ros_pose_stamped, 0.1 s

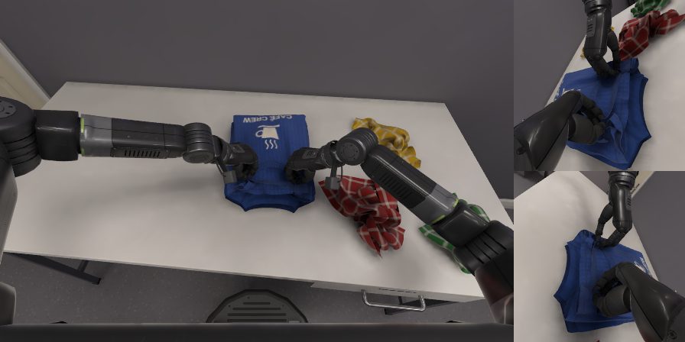R 447 -122 887, 0 0 -100, 46 89 0, 0, tips 16 43 122, 21 57 125, 4 59 124, -12 55 122, -28 58 109. L 459 33 896, 0 0 -100, -57 82 0, 0, tips 15 -44 122, 21 -58 125, 4 -55 124, -12 -54 122, -27 -56 109. Base. Head 0 54. Camera 65 -1 1474, 58 0 -81, 0 -100 0
right_pose: {position: {x: 0.4470, y: -0.1217, z: 0.8865}, orientation: {x: 0.235, y: 0.972, z: 0.001, w: 0.001}}
right_gripper: {position: 0.0000}
right_thumb: {thumb_x: 0.0159, thumb_y: 0.0430, thumb_z: 0.1217}
right_index: {index_x: 0.0212, index_y: 0.0571, index_z: 0.1246}
right_middle: {middle_x: 0.0041, middle_y: 0.0588, middle_z: 0.1244}
right_ring: {ring_x: -0.0122, ring_y: 0.0555, ring_z: 0.1220}
right_little: {little_x: -0.0278, little_y: 0.0579, little_z: 0.1094}
left_pose: {position: {x: 0.4589, y: 0.0334, z: 0.8962}, orientation: {x: 0.298, y: -0.954, z: 0.002, w: 0.001}}
left_gripper: {position: 0.0000}
left_thumb: {thumb_x: 0.0152, thumb_y: -0.0439, thumb_z: 0.1221}
left_index: {index_x: 0.0207, index_y: -0.0584, index_z: 0.1248}
left_middle: {middle_x: 0.0042, middle_y: -0.0554, middle_z: 0.1241}
left_ring: {ring_x: -0.0123, ring_y: -0.0540, ring_z: 0.1216}
left_little: {little_x: -0.0274, little_y: -0.0561, little_z: 0.1093}
base: {forward: 0.0000, left: 0.0000, turn_left: 0.000}
head: {pan: -0.001, tilt: 0.950}

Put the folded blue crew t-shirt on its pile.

right_pose: {position: {x: 0.4470, y: -0.1218, z: 0.8864}, orientation: {x: 0.235, y: 0.972, z: 0.001, w: 0.001}}
right_gripper: {position: 0.0004}
right_thumb: {thumb_x: 0.0159, thumb_y: 0.0480, thumb_z: 0.1206}
right_index: {index_x: 0.0203, index_y: 0.0522, index_z: 0.1227}
right_middle: {middle_x: 0.0041, middle_y: 0.0563, middle_z: 0.1235}
right_ring: {ring_x: -0.0122, ring_y: 0.0534, ring_z: 0.1220}
right_little: {little_x: -0.0274, little_y: 0.0552, little_z: 0.1094}
left_pose: {position: {x: 0.4589, y: 0.0334, z: 0.8961}, orientation: {x: 0.298, y: -0.954, z: 0.001, w: 0.001}}
left_gripper: {position: 0.0001}
left_thumb: {thumb_x: 0.0162, thumb_y: -0.0498, thumb_z: 0.1202}
left_index: {index_x: 0.0207, index_y: -0.0514, index_z: 0.1228}
left_middle: {middle_x: 0.0042, middle_y: -0.0538, middle_z: 0.1241}
left_ring: {ring_x: -0.0123, ring_y: -0.0530, ring_z: 0.1216}
left_little: {little_x: -0.0274, little_y: -0.0551, little_z: 0.1093}
base: {forward: 0.0000, left: 0.0002, turn_left: 0.000}
